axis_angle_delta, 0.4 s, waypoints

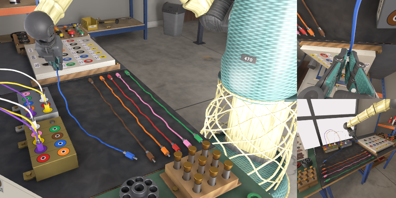R 687 -564 129, -42 -45 -79, 73 -68 0, 8. Base. Camera 1183 323 531, -66 -56 -51, -65 76 0

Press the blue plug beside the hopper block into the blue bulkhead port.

position: 4.3 0.8 8.3; rotation: 0.67 -0.71 -0.22 25.7; gripper: 0.0
